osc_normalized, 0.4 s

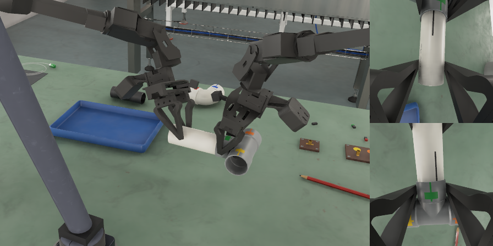R 324 -108 931, 2 24 -97, 100 0 2, 44. L 326 -13 930, -31 -47 -83, -94 1 35, 39. Camera -373 -291 1376, 81 32 -49, 39 -92 5

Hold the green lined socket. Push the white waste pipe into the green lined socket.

[0.005, 0.000, 0.002, -0.001, -0.005, 0.002, -0.03, -0.008, -0.030, 0.002, 0.004, -0.317, 0.015, 0.12]
